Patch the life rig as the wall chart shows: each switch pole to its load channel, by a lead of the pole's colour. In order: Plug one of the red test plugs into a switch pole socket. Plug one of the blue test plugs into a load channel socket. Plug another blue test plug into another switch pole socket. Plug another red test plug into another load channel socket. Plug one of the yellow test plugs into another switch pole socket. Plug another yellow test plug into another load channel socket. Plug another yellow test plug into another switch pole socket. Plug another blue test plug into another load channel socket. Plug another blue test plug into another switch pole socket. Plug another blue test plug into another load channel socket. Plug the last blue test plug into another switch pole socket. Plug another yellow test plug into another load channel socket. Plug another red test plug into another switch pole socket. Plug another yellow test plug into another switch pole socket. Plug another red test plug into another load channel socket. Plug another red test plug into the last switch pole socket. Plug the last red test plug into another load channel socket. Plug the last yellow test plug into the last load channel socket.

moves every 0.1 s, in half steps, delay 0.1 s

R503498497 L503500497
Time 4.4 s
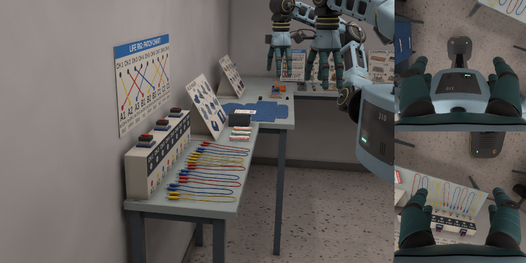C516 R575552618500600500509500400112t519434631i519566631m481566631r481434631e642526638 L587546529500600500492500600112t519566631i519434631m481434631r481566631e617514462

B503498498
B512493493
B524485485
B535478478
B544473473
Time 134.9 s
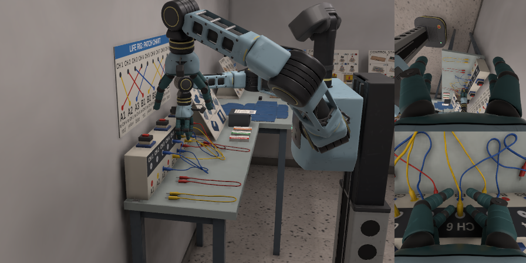C516 R489627665501600500478500402022t518481631i519519631m481519631r481481631e564572682 L493555508501598520400500505112t519566631i519434631m481434631r481566631e554533462

R509480497m500499500r500501500
R513466490t500504500i500495500m500494500r500505500
R517464463500498500500r500506500
R520474429t500504500i500495500m500494500
R521486393500494500500t500504500i500495500m500494500r500505500e477490486
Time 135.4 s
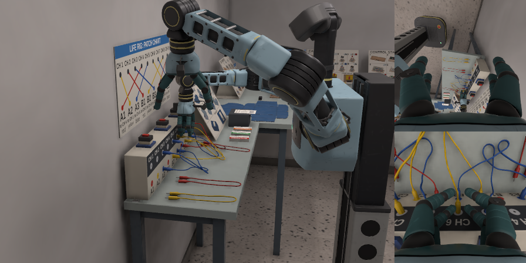C516 R491622662500600500479500402015t518484631i519515631m481515631r481485631e566571682 L493555508501598520400500505112t519566631i519434631m481434631r481566631e554533462

R521494370499494499500t500504500i500495500m500494500r500505500e468490479
R522498357499492499500t500504500i500495500m500494500r500505500e456490470
R523500352499492499500t500504500i500495500m500494500r500505500
R524506350499492499500t500504500i500495500r500506500
R524518356499494499500t500504500i500495500
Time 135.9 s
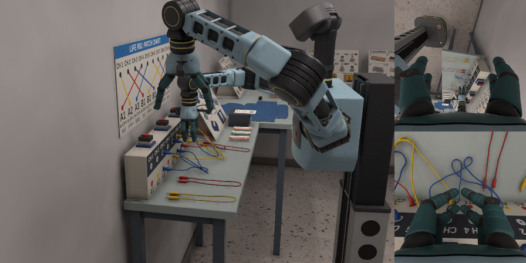C516 R496621632501600500484501401000t518491631i519507631m481506632r481492632e558569677 L493555508501598520400500505112t519566631i519434631m481434631r481566631e554533462

R519552377499496499500t500504500i500497500
R516586405499496499500t500502500i500496499m500494498r500505498e455530460
R510610442t500503499i500494498m500492497r500508497e471538473 Le494502503
R507616473t500503498i500494497e483538483
R499602496t500500499i500499498m500498498r500503498
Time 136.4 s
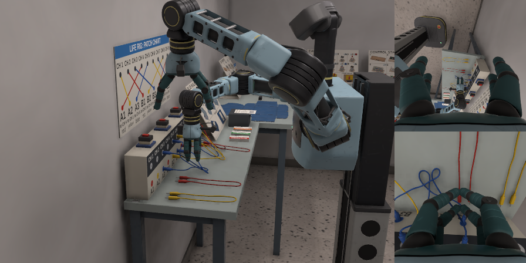C516 R498638614502600501486501401000t518493631i519505631m481506632r481494632e549574669 L493556507501598520400500505112t519566631i519434631m481434631r481566631e553533462

R491578508t500498500i500502499m500502499r500499499
R486548514t500491500i500510500m500510499r500491499
R484524515t500495500i500507500m500506499r500494499
R489508511t500492500i500510500m500510500r500490500
hold
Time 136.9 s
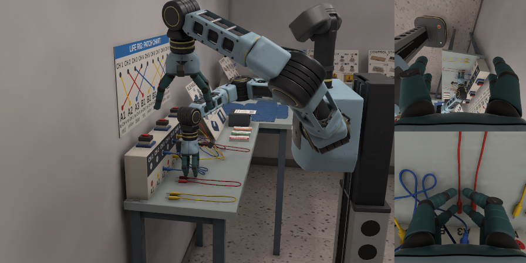C516 R495648616502600500487500401013t518485631i519514631m481514631r481487631e549578668 L493555508501598520400500505112t519566631i519434631m481434631r481566631e553534462

R500500503
Rm500502500
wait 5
R501500501
hold
hold
R501504501
R503512503
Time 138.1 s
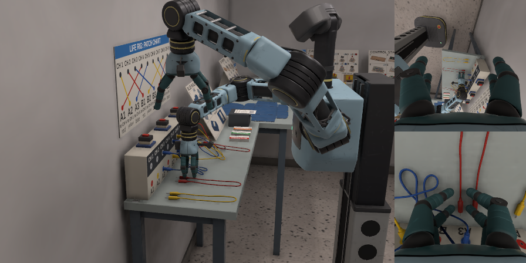C516 R495648616502600500487500401021t518482631i519518631m481519631r481482631e549579668 L493555507501598520400500505112t519566631i519434631m481434631r481566631e553534462

R503522503500502500500
R501528501
R501522501
R503512500
hold
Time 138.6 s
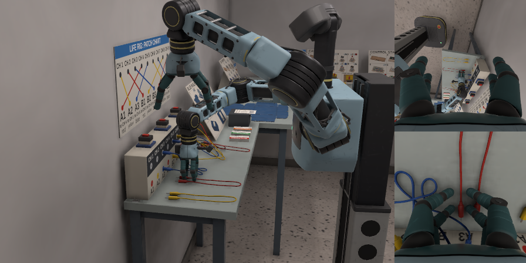C516 R495652617501600500486500401021t518481631i519518631m481518631r481482631e548580668 L493555507501598520400500505112t519566631i519434631m481434631r481566631e553534462

hold
hold
Rt500505500i500496500m500496500r500505500
hold
Rt500505500i500496500m500495500
Rt500503500i500496500m500496500r500505500
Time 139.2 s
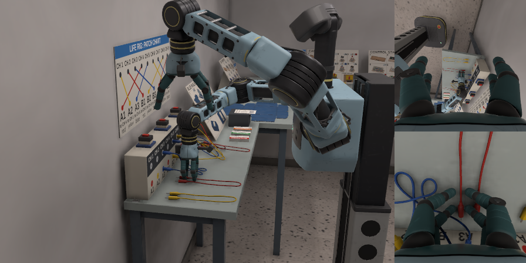C516 R495652617501600500486500401014t518486631i519515631m481516631r481484631e549580668 L493555507501598520400500505112t519566631i519434631m481434631r481566631e553534462

Rt500502499i500497499m500497499r500504499
Rt500509496i500487495m500487495r500514495
Rt500515493i500479489m500478489r500522489
Rt500515493i500478488m500476487r500525487
Rt500509496i500486493m500480491r500520490
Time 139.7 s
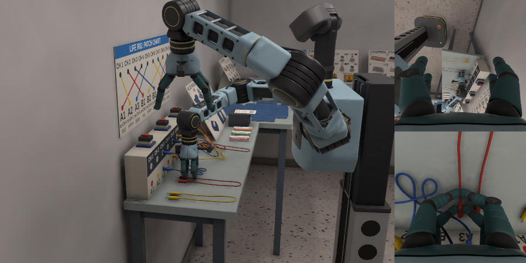C516 R495652617501600500485500401000t518494628i519506628m481511630r481489630e548580668 L493555507501598520400500505112t519566631i519434631m481434631r481566631e553534462

Rt500506498i500489495m500484493r500517493
R506498500t500511494i500482490m500476487r500524487
R510490499t500514492i500478487m500473484r500528484
R523486497i500478486m500472484
R538484496
R550470493
R552444493
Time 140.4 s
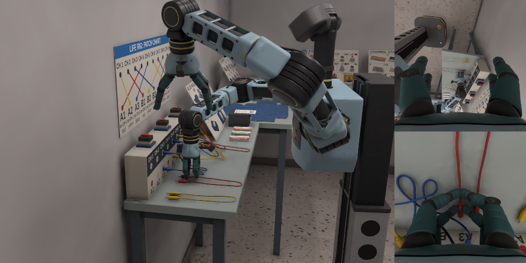C516 R499651616501600500486500401000t518494628i519505628m481511630r481489630e551579671 L493555507501598520400500505112t519566631i519434631m481434631r481566631e553534462

R538412499
R515386507e515454516
R484392530500504500500e511452509
R453424560500508500500
R437474576500512500500
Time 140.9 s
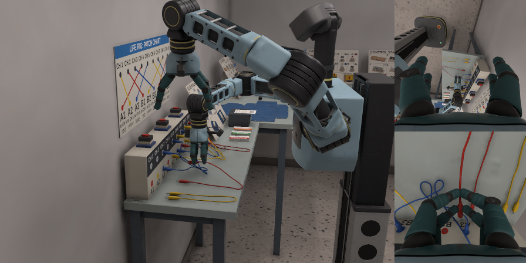C516 R502633618501600500485500401000t518494628i519505628m481511630r481489630e554572674 L493555507501598520400500505112t519566631i519434631m481434631r481566631e553534462

R440522573500512500500
R456556555500508503500
R473570532
R481560515
R484540507
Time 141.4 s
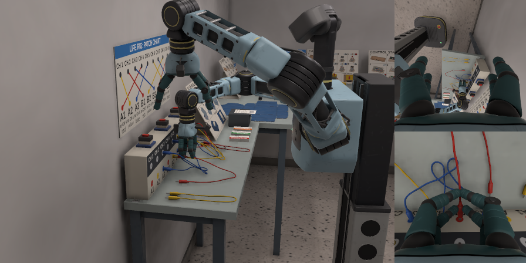C516 R492639630501600499479499402000t518494628i519505628m481511630r481489630e554576674 L493555508501598520400500505112t519566631i519434631m481434631r481566631e553534462

R486522503501500501500
hold
hold
hold
hold
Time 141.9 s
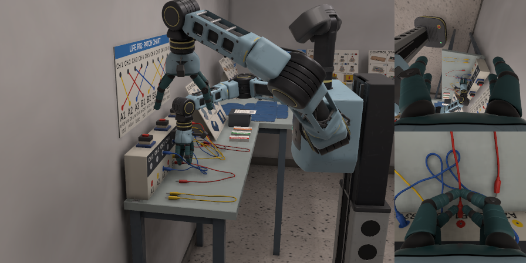C516 R490643630500600500479500402000t518494628i519505628m481511630r481489630e553577673 L493555508501598520400500505112t519566631i519434631m481434631r481566631e553534462

R496498501
R487500501
R483500503
R482500504
R484500504
R484500504
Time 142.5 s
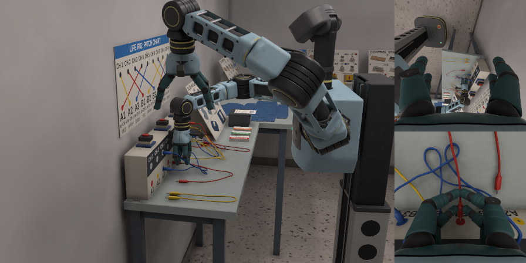C516 R487643631500600500479500402000t518494628i519505628m481511630r481489630e551577672 L493555508501598520400500505112t519566631i519434631m481434631r481566631e553534462

R484500504
R483500506
R482500504
R482500504
R484500504
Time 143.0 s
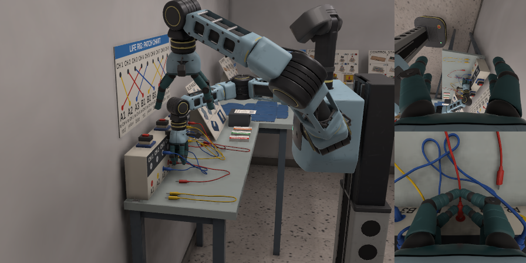C516 R484643631501600500479500402000t518494628i519505628m481511630r481489630e549578669 L494555507501598520400500505112t519566631i519434631m481434631r481566631e553534462

R486500506
hold
R493500504
hold
hold
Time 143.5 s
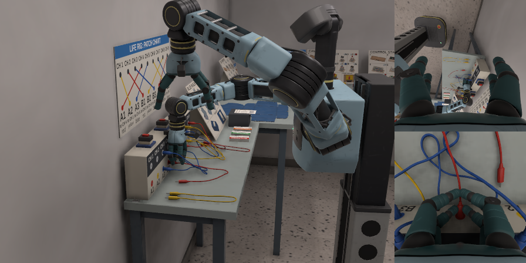C516 R483643632500600500479500402000t518494628i519505628m481511630r481489630e549578669 L494555507501598520400500505112t519566631i519434631m481434631r481566631e553534462

hold
R497500503i500479487
R501498501t500508496i500486492m500480490r500520490
Rt500496501i500501500m500495498r500505498
Rt500488503i500512503m500506501r500494501
R501498501500500500500t500487503i500514503m500508501r500492501
